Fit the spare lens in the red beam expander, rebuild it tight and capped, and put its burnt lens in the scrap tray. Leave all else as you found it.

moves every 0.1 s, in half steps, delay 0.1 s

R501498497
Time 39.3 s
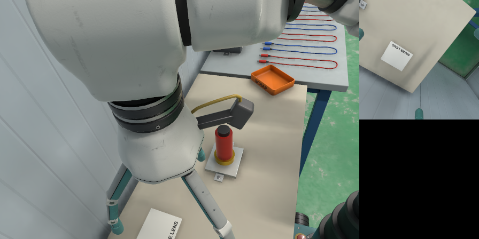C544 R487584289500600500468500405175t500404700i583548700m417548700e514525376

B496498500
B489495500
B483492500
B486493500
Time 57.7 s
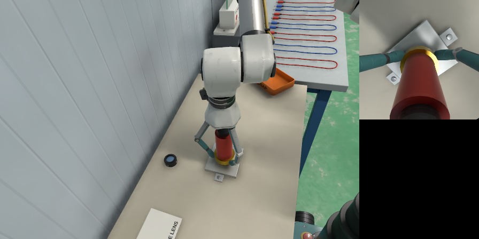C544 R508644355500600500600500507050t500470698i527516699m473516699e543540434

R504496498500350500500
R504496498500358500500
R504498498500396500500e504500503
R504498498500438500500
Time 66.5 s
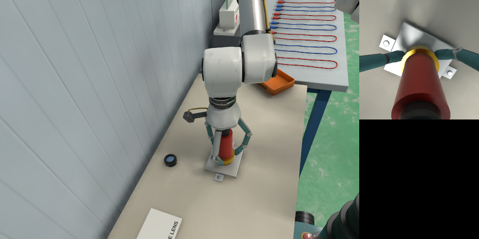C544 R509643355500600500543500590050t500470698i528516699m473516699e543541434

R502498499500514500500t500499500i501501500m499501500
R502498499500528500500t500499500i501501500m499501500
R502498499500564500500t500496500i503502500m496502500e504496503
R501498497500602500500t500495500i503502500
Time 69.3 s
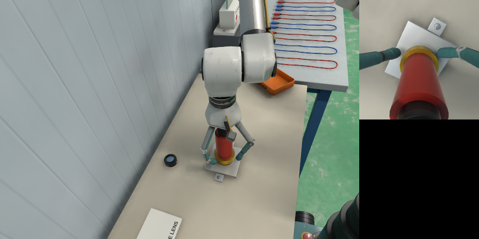C544 R509643355500600500414500551063t500462700i533519699m467519699e543537433

R501498497500610500500
R501498497500566500500
hold
hold
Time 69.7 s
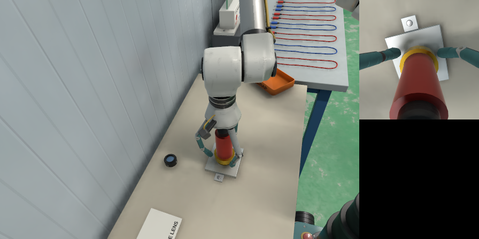C544 R508643355500600500462500593063t500462700i533519699m467519699e543536432

hold
hold
Rt500503500i498499500m502499500
R504498498501498502500t500505500i496498500m504498500
R504498498501496502500t500505500
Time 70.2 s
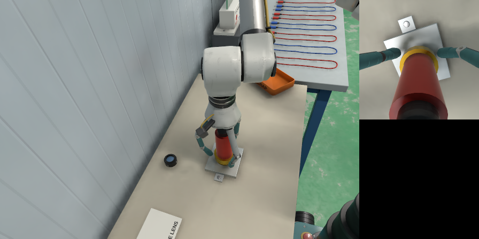C544 R508643355500600500467500594062t500462700i533519699m468519699e543536432

R504498498500492500500t500505500i496498500m504498500
R501498497500486500500t500501500i500500501m499500500
R501498497500472500500t500516496i481489495m518489495
R501498497500436500500t500531490i462477485m538478486e502502504
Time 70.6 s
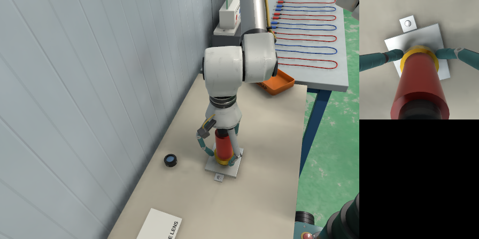C544 R509643355500600500463500593056t500466700i530518700m470517699e544536433

R501498497500398500500t500543483i448469474m552471475
R502496499500368500500t500541484i450469475e504500503
R502496499500354500500t500539485i452470476m550473476
R500496500500348500500t500537487i453469477m550473477
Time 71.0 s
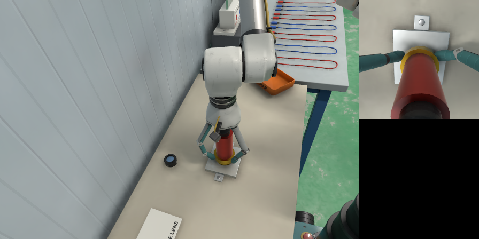C544 R509643355500600500428500569050t500470698i527518699m472516699e543537433

R499496498500344500500m549473477e504508507
R499496498500344500500
R499494498500344500500e505500504
R498494496500344500500
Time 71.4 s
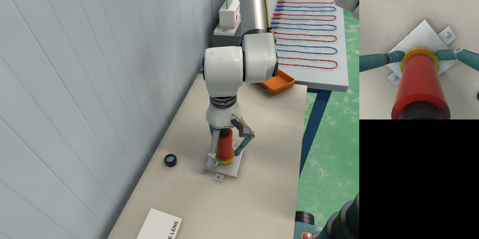C544 R509643355500600500400500496050t500470698i527517699m473516699e544537433

R500494496500344500500
R500494496500344500500e503506505
R500494496500344500500
R500494496500344500500e504498503
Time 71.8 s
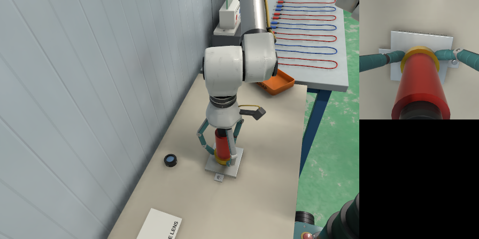C544 R509643355500600500435500424050t500470698i527517699m473516699e544538434

R502494495500344500500
R502492495502344499500
R502494495502344499500e502502504
R503496496502344499500
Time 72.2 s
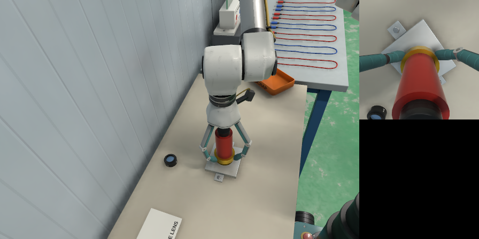C544 R508642355500600500511500401050t500470698i528517699m473517699e544538434

R501496497500352500500
R501496497500390500500
R501496497500434500500
Re505496504
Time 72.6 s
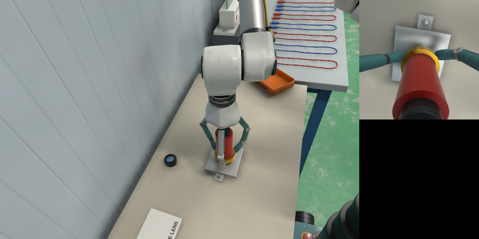C544 R509642355500600500577500437050t500470698i528517699m473517699e544539434

hold
hold
Rt500536488i452470477m549473478
Rt500527492i463477485m538479486
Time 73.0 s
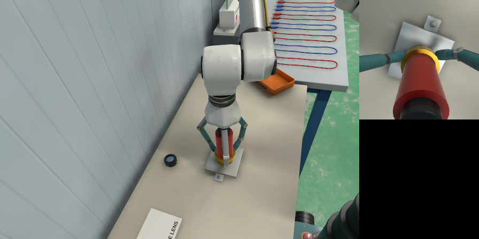C544 R509642355500600500585500447050t500470698i528517699m473517699e544539434

R502500499t500509498i487492497m513493497
R504502498t500499500i501500500m499500500
R504504498t500499500i501500500
Rt500499500i501501500m499501500
Rt500499500i502501500m499501500
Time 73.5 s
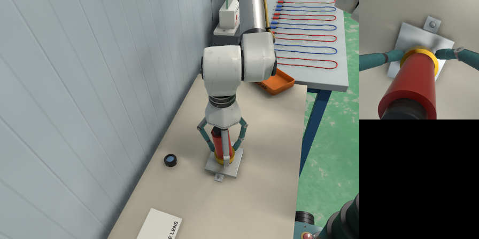C544 R509643355500600500585500447055t500467698i529518699m471518699e544539434

R501498497t500498500i503502500m497502500
R501494497m498501500
R501490497
R501478497t500499500
